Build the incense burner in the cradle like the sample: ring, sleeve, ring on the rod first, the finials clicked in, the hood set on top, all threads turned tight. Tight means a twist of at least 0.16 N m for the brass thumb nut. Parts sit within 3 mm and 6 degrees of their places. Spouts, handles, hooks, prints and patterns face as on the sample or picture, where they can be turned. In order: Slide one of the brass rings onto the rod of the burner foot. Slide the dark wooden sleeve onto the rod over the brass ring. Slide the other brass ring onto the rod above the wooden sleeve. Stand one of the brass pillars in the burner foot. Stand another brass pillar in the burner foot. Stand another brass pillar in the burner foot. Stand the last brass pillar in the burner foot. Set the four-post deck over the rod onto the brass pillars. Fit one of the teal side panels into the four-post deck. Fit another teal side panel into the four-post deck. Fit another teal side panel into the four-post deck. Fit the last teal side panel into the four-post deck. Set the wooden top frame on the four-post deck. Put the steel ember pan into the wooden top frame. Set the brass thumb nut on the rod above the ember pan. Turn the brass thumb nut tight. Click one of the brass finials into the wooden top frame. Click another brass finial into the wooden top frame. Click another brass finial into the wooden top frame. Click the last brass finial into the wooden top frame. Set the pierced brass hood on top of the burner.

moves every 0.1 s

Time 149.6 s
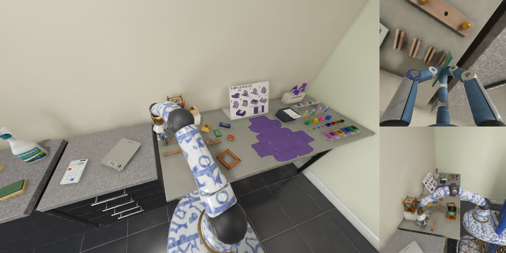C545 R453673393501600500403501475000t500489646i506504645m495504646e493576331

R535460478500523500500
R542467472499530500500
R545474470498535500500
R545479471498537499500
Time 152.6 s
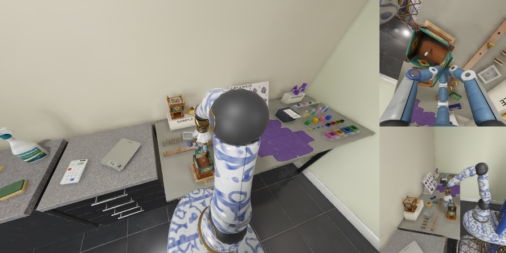C545 R517649353504600496471505596000t500490645i506504645m495504646e521538290

R499503499500499499500
R498502499
R498501500500500501500
R500502500500501502500
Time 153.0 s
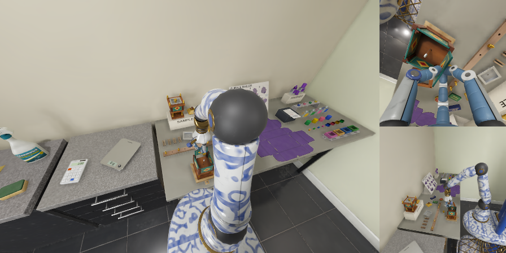C545 R516650353504600496471505595000t500490645i506504645m495504646e520538291

R502503500499502503500
R502503500499501503500
R502503501499500503500
hold
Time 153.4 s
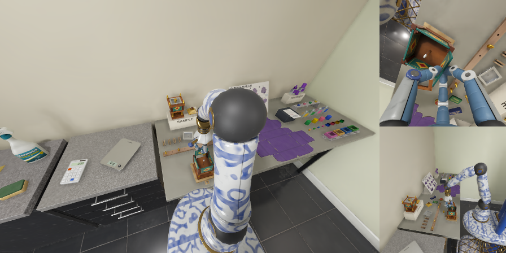C545 R517651353500600495471505596000t500490645i506504645m495504646e521538292

hold
hold
R500501500
R500507500
R500514500
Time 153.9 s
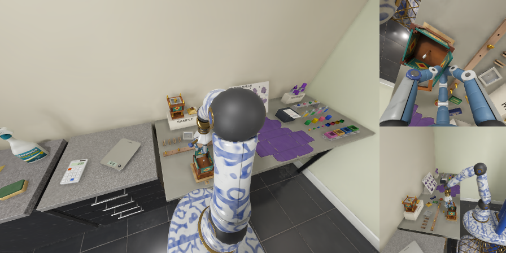C545 R517652353500600495471505596000t500490645i506504645m495504646e521538293

R500518500500500501500
R501519500
R500515500m517489487
R500510500t500515491m517489486
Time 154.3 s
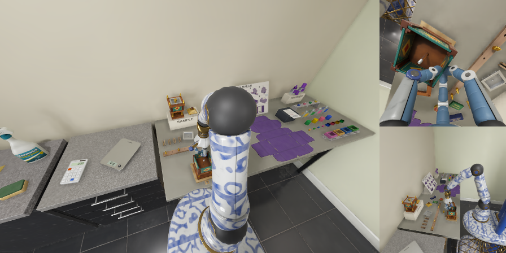C545 R517660353499600494471505596000t500489646i506504645m495504646e519540298

R500505500501500500500
hold
hold
Rt500515492
Rt500511494i487492491m513491490
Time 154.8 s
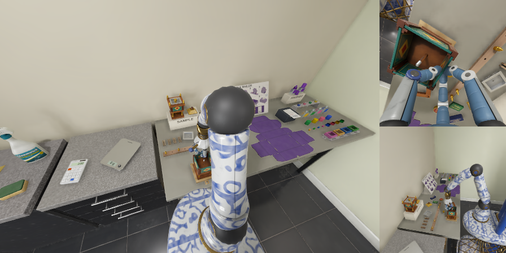C545 R517661353499600495471504596000t500490645i506504645m495504646e519541298

Rt500504498i495497497m505497497
R500501500t500499500i501500500m499500500
Rt500499500i501501500m499501500
Rt500498500i502501500m499501500
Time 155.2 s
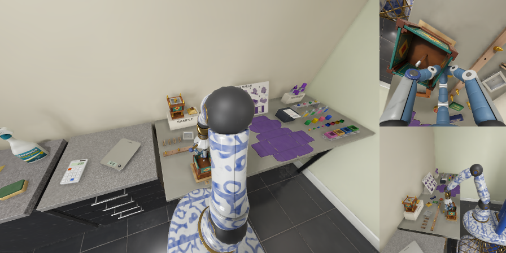C545 R517661353499600495471504596005t500487646i508506645m493506646e519541298

R500500500i502501500m498501500
Rt500498500
R500498500
R500490500i501500500
R501480500t500498500i504502500m495502500
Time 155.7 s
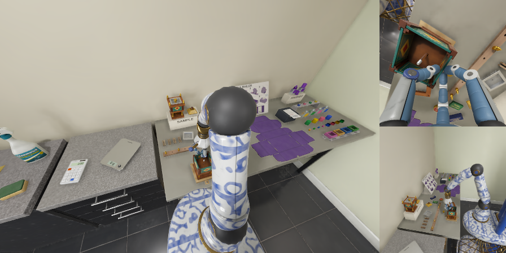C545 R517658353499600495471504596008t500485646i509506645m492506646e519540297

R505471502500502500500t500492500i509505501m489505500
R512470504500505499500t500486500i514508501m485508500
R523480508500510499500t500487501i514507501m486507501
R532493511500515499500
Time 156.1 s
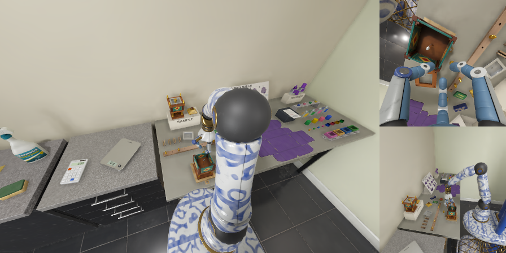C545 R524649356499600496481504598037t500472646i523513646m478513646e522538292

R538505514500522499500e500505515
R539512515501527499500
R536518514501531498500
R532524511501533498500
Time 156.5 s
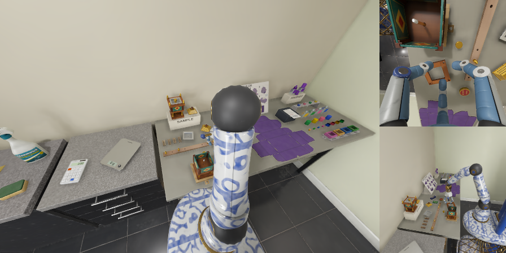C545 R539654361499600497521503598043t500470647i526515646m475515647e522541300

R527532510502533498500
R524540508502531498500
R518546506502524499500
R511547504501516499500
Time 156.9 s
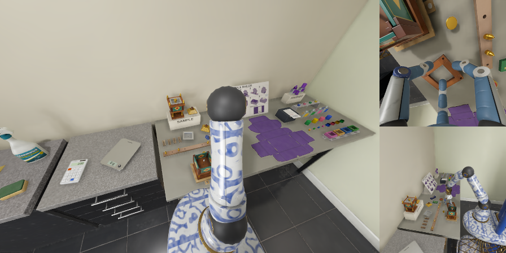C545 R548671364500600499558501582043t500470647i526515646m475515647e523548313

R505537502501509499500
R501524500
R499512499
R500505500
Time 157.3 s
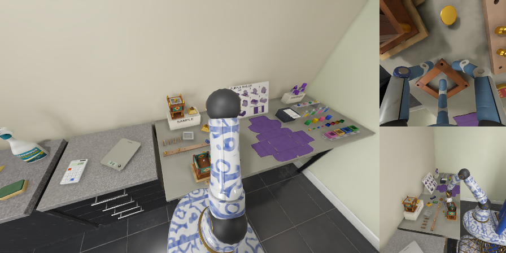C545 R549681365501600499562500579043t500470647i526515646m475515647e523554321

hold
R500500500
hold
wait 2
R502507498500501501500
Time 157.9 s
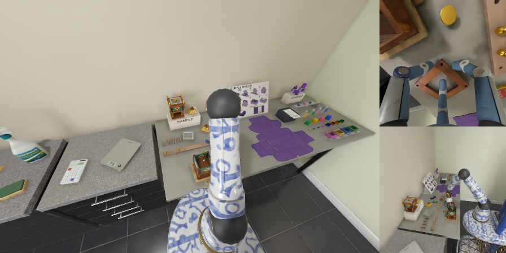C545 R549681365501600500562500579043t500470647i526515646m475515647e523554321

R503514497t500504500i498499500m503498500
R503517498501501501500t500506500i496498500m505497500
R501515499i496498500
R500510499t500506500i496498500m505497500
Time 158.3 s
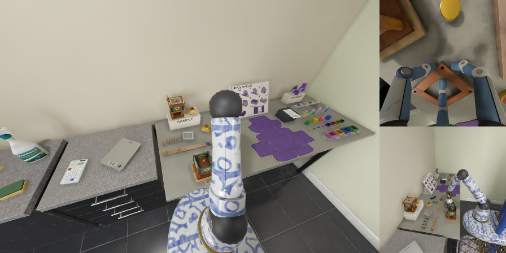C545 R550687364499600500563500578035t500475647i523513646m478512647e526557325

Rt500506500i496498500m505497500
Rt500506500i496498500m505498500
Rt500501499i496498500m501500500
Ri496498500
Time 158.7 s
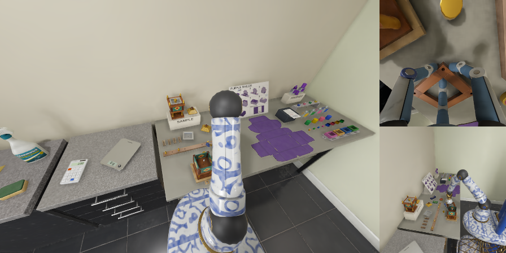C545 R550688364500600500563500578028t500479647i520511647m481511647e526557325

Rt500508497i494496497m508495496
R499499500t500518492i483490490m520488489
R499490500t500526487i473484482m530482480
R499477500500501500500t500521490i478487487m525485485
R496460498500502500500t500518491i480489489m523485486
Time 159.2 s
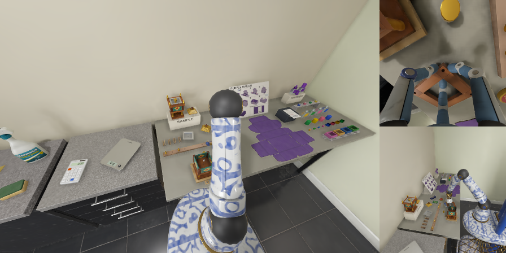C545 R550684364499600501563500577023t500482646i517510645m482511646e525555322

R491447496499503500500
R483442494499507500500t500520489i478487486m526483483
R475443491499510500500t500523488i475485484m529482481
R467448488500512500500t500525486i473484481m531480477
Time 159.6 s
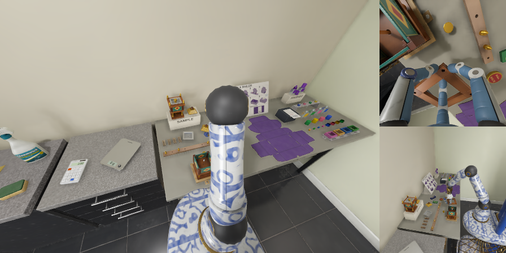C545 R543661362499600501570500572023t500482646i517510645m482511646e521544305

R459453485499513500500
R453461483499513500500
R450468483499511500500
R455476484499508500500
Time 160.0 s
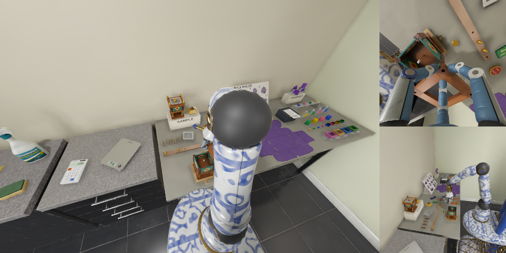C545 R525644355499600501581500558023t500482646i517510645m482511646e521537287

R461482486499505500500
R466488489499503500500
R470493490499502500500
R479502493
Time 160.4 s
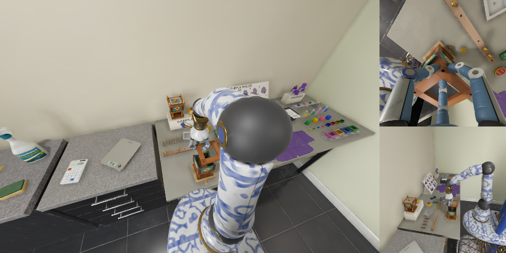C545 R510639350499600501584500554023t500482646i517510645m482511646e523535280

R489508496500501500500
R495508499
R497505499
hold
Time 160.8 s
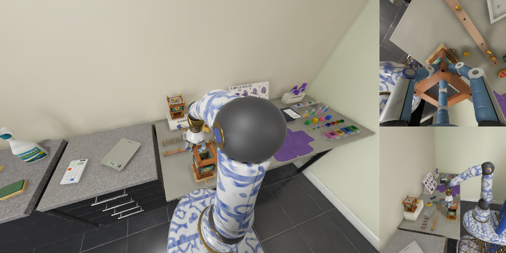C545 R506642349500600501585500553023t500482646i517510645m482511646e521535281

hold
Rt499522488i475487484m528481480
Rt499517492i481490490m522484486
hold
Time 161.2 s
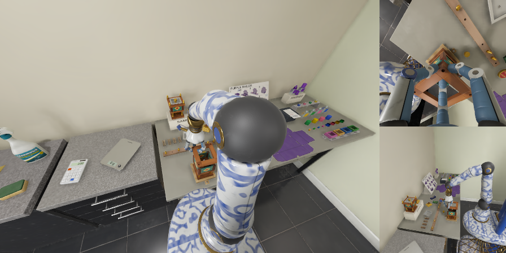C545 R506642349499600501585500553023t500482646i517510645m482511646e521535281

Rm523484485
Rt499518491
hold
R500501500
R499507501499499500500
R498514502
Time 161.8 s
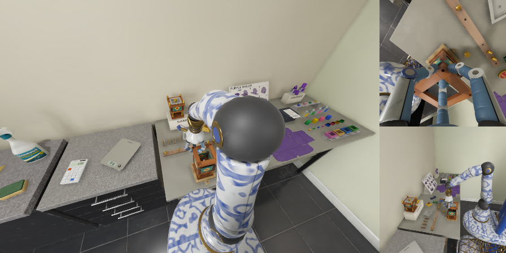C545 R506643349499600500585500553023t500482646i517510645m482510646e520536282

R497522503498498499500
R497526502497497499500
R498523501t499520489i478488487m526482482
R499515501499499499500t499523488i476486485m529481480
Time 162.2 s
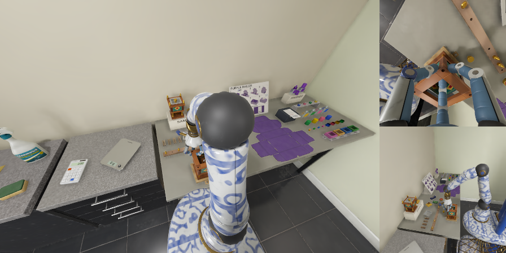C545 R505653350500600497583501556023t500482646i517510645m482510646e514538289

R500507500t499525486i473484482m531480477e492503504
R500502500t499525486e495501501
Rt499525486
Rt499525486i474485482
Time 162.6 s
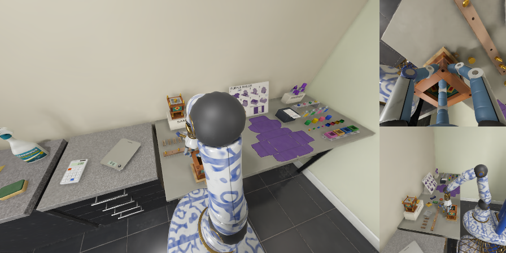C545 R505655350501600497583501556023t500482646i516510645m482510646e512539290

Rt499519490i480489488m525483483
R499501500500500501500t499518491i482490490m523484485
R499503500501500501500t499518491m524484485
R500504500t499518491
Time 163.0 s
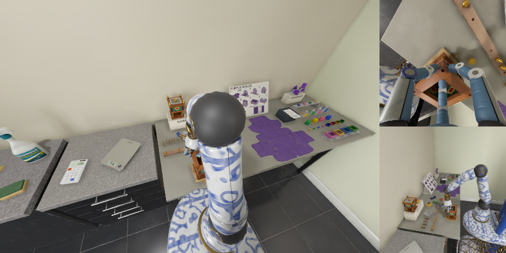C545 R505656350500600498583501556023t500482646i516510645m481510646e512539290

R500504500
R501503499
R502502499
R503501498
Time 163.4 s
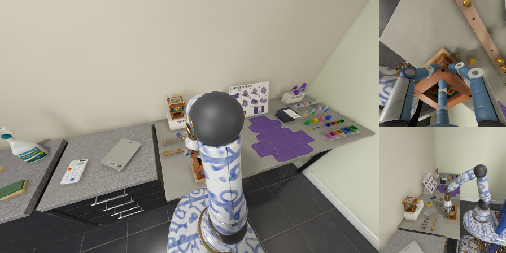C545 R505657350500600498583501556023t500481646i517510645m482510646e512539291

R503501498
R503501499t499518491i482490490m524484484
R503500499t499518491
R501500500t499518491
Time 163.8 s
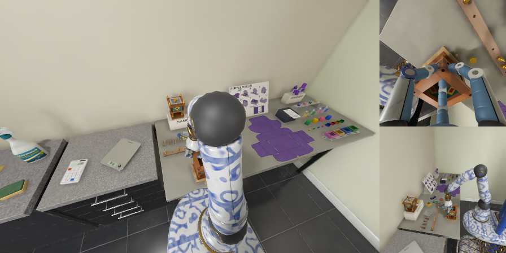C545 R507657349500600498583501556023t500482646i517510645m481510646e512539291

R499500501t499518491
Rt499518491i483489490m525484484
R499500500499500499500t499518491
Rt499518491
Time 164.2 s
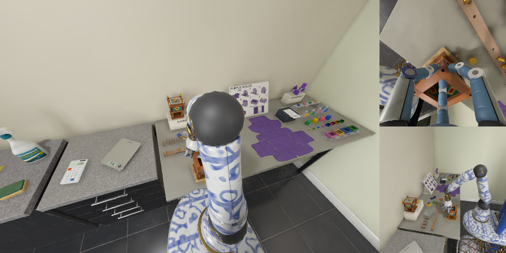C545 R506657349501600497583501556023t500482646i517510645m482511646e512539291

R500500500500500500500t499518491i483490490
Rt499518491
Rt499518491
Rt499514494i487492494m519487489
Rt500505498i495497498m507495497
R500501500t500499500i501500500m499500500
Rt500499500i501501500m499501500
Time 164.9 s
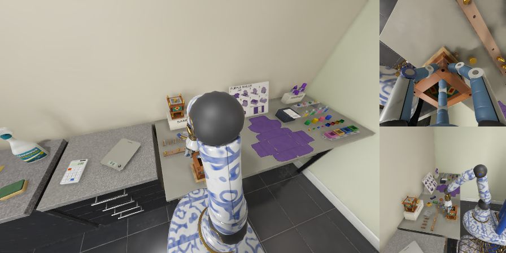C545 R506657349501600497583501556026t500480647i518511646m480511647e512539291

Rt500498500i501501500m499501500
Rt500498500i502501500m498501500
Rt500493500i505503500m495503500
R500499500i506503500m495503499
R500490500i504502501m496502500
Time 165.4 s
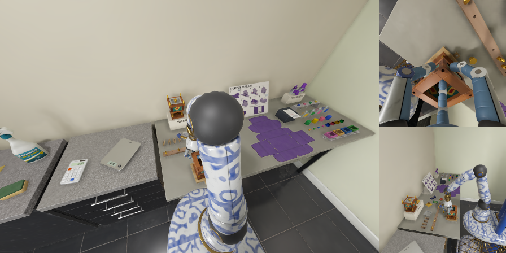C545 R506657349501600497583501556037t500474647i522513646m476514647e512539291

R500481501m499500500
R500478506500499500500t500494500i505503501m496502501
R500482514500498499500t500489500i510505500m492505500
R499493523500498498500t500484500i514508500m487508500
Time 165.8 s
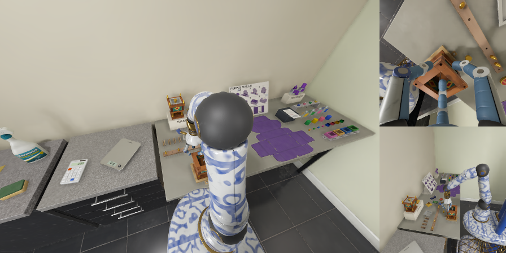C545 R506650352501600497582501557048t500468647i527516647m472516647e514538289

R498503529500497498500t500482500i516509500m484509500
R498511536500495497500t500482500i517510500m483510500
R498514543500493496500t500482500i517510500m483510500
R497518550500489494500t500486500i513508500m487508500
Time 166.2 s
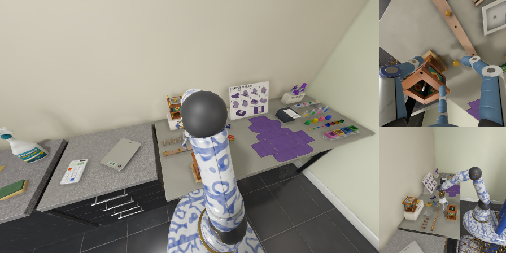C545 R505653366506600497578497563091t500446647i546527647m454527647e506544301

R496520556500485492500i508505499
R496521558500483491500
R497520558500483491500
R497521555500485492500
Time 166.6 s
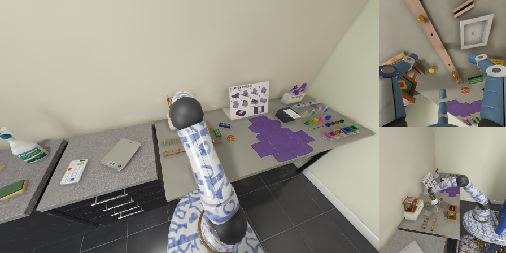C545 R504661390519598498561490578109t500438647i554531646m446531647e497560320

R497522552500488494500
R497526546500491495500
R498530539500493496500
R499528526
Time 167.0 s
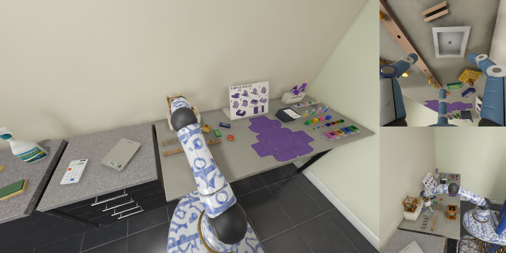C545 R503672409527596499549488586109t500438647i554532646m446531647e495581335

R500522512501498499500
R500512502
R499506501
hold
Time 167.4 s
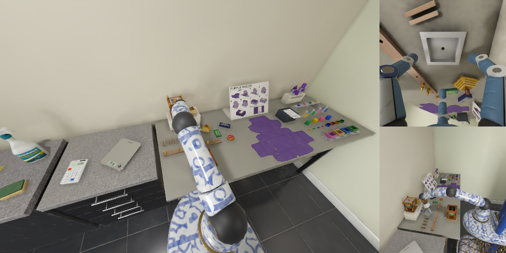C545 R503678412528596500547487587109t500438647i554532646m446531647e495586338

hold
hold
hold
hold
R501507499
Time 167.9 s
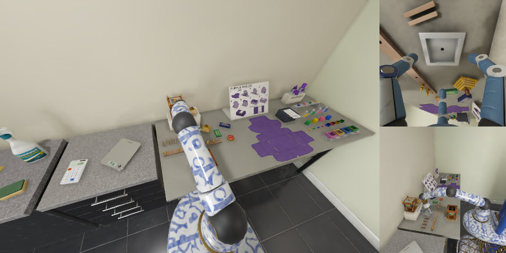C545 R503678412528596500547486587109t500438647i554532646m446531647e495586337

R501514499501500500500t500504499i497498500m501499499
R501517499t500509499i492495500m506496499
R500514500t500512500i489493501m509494500
R500509500t500509500i490494500m511494500
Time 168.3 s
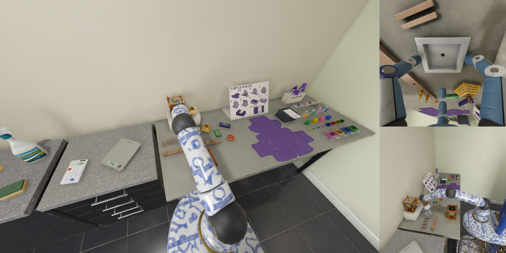C545 R503685412528596501547486587093t500446647i547528647m452527646e494589338

Rt500498500i499500500m505497500
Rt500493500i501500500m504498500
Rt500497500i497496500m502499500
Ri496496500
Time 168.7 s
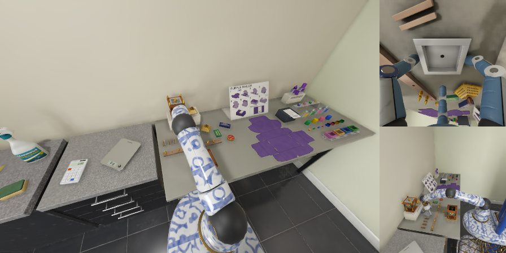C545 R503685412528596501547486587092t500441647i546527647m457525647e494589338

Rt500504500i494496500m504498500
Rt500505500i494497500m504498500
Ri495497500
Rt500505500i496496500m503498500
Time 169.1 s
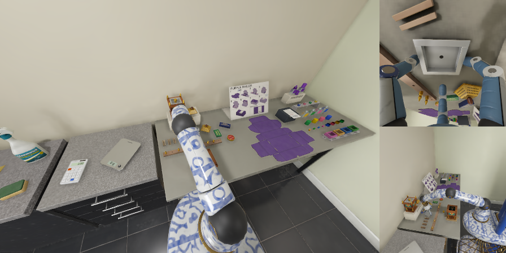C545 R503685412528596501547486587085t500443647i543527647m461522647e494589338

hold
Ri497495500
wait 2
R500488499500499501500
R501475497
R505460488500498500500
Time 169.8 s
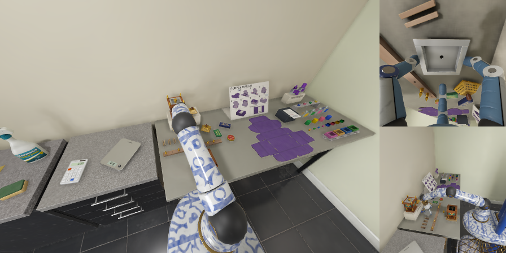C545 R503681411527596501547486587085t500443646i544527647m462522647e495586337

R510452478500497500500
R516451466500495500500
R520457457499492500500
R523464451499491500500
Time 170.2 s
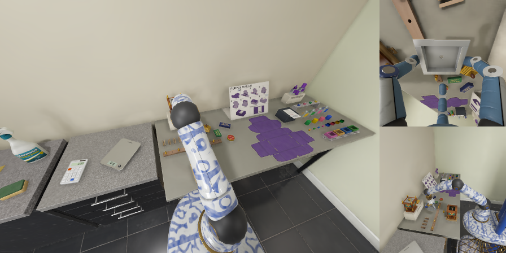C545 R509662399527596504540485591085t500443646i544527647m462522647e497564324

R524469447499490500500
R525473444499490499500
R526475443499491499500
R526477443498492499500
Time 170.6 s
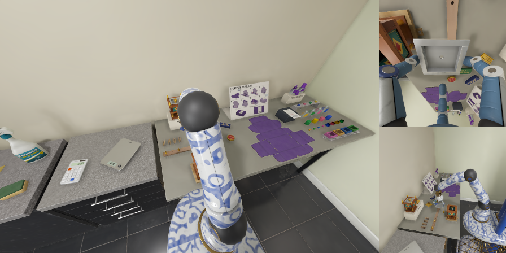C545 R519650377526596508527485595085t500443646i544527647m462522647e506545303

R526478444498493500500
R523480450499495500500
R520483458499497499500
R516488466499498499500
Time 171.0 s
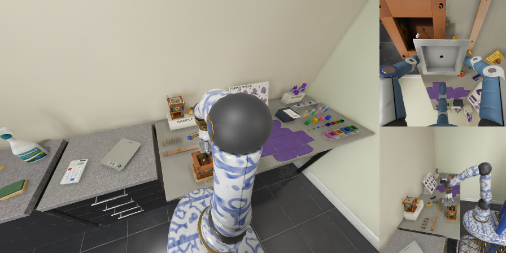C545 R529642357525596510519485597085t500443646i544527647m462522647e520536284

R513493471
R510501479499499499500
R505508489
R502508496
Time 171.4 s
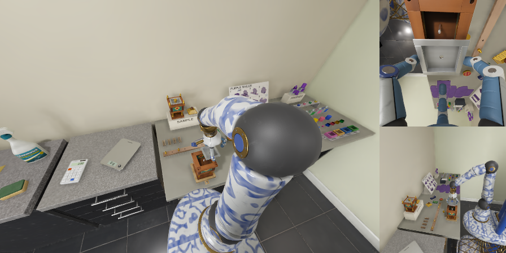C545 R533642347526596510517486598085t500443646i544527647m462522647e527534276

R501504498
R501501499
hold
hold
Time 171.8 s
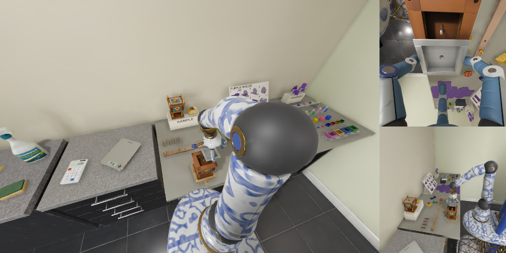C545 R533643347526596509517486598085t500443646i544527647m462522647e527534276

hold
hold
R494503497501500502500
R487507495502501503500
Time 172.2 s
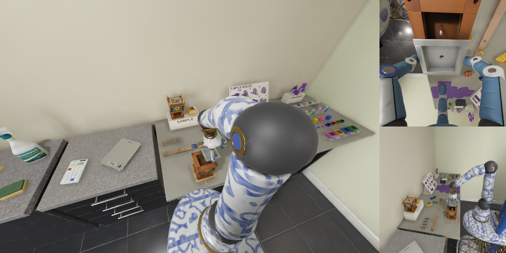C545 R532644346525596510517486597085t500443646i544527647m462522647e527534276

R483509493504501503500
R484509493504500503500
R489510494504500503500
R495510497503500502500
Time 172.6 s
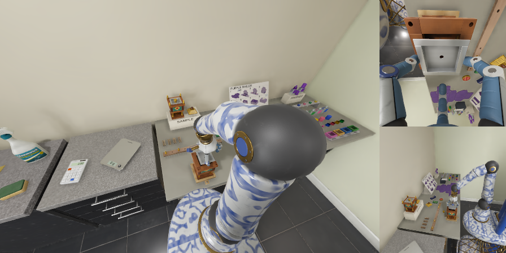C545 R526648344521597515519481596085t500443646i544527647m462522647e528534275

hold
R500502500
hold
hold
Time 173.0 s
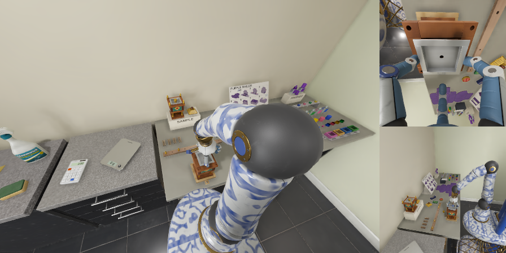C545 R526649344521597516519480596085t500443646i544527647m462522647e527534275

hold
R500502500501500500500
R500504499
R501504498501500500500
